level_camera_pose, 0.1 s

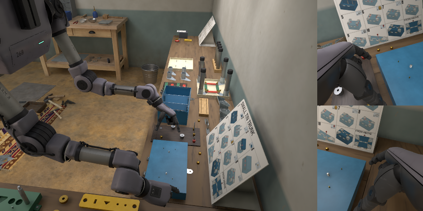R 17 744 522, 9 89 45, 98 0 -20, 71, tips 15 -12 123, 26 105 124, 5 44 74, -11 40 66, -27 38 60. L 51 729 886, -2 91 -42, -100 0 6, 71, tips 15 12 123, 26 -104 124, 5 -44 75, -11 -40 66, -27 -37 60. Base. Camera 1623, 0 55 84, 100 0 0
R504686381509589545598500480071t500500500i500500500m500500500r500500500l500500500 L513682472498591458400500506071t500500500i500500500m500500500r500500500l500500500 B500500500

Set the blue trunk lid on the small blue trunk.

R505687380510589545598500478071 L516687468498588453400500505072
